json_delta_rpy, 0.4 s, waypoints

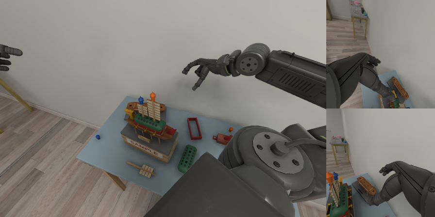R 359 -411 373, 36 45 -82, 90 -40 18, 73, tips 13 -4 104, 20 82 106, 5 82 105, -8 34 55, -18 33 50. L 520 4 541, 10 -81 -58, -88 -35 33, 81, tips 13 10 103, 18 -89 104, 3 -90 105, -11 -90 102, -24 -88 86. Base. Head -42 47. Camera 111 -54 668, 51 -45 -73, -67 -75 0

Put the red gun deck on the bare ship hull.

{"right": {"position": {"x": -14.2, "y": -25.9, "z": -103.6}, "rotation": {"roll": -8.5, "pitch": 3.9, "yaw": 26.3}, "grip": 0.92, "thumb": {"thumb_x": 0.2, "thumb_y": 0.1, "thumb_z": 0.0}, "index": {"index_x": 0.0, "index_y": 0.8, "index_z": -0.1}, "middle": {"middle_x": 0.0, "middle_y": 0.1, "middle_z": 0.0}, "ring": {"ring_x": -0.1, "ring_y": 0.3, "ring_z": 0.0}, "little": {"little_x": 0.3, "little_y": 0.3, "little_z": 0.2}}, "left": {"position": {"x": 0.0, "y": -0.2, "z": -0.1}}, "base": {"forward": 0.1, "left": 0.2, "turn_left": 0.0}}
